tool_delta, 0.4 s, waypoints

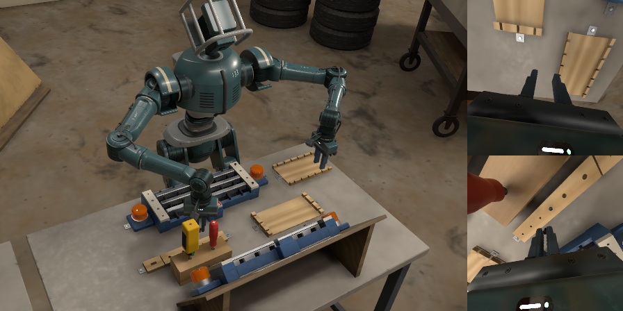R -31 1213 1151, 0 100 -1, -100 0 -2, 8. L 414 1165 1478, 0 100 0, -43 0 90, 30. Base. Camera 1296, 4 61 79, 100 -7 0

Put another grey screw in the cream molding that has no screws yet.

R406603452500499500492 L500500500 B500500500
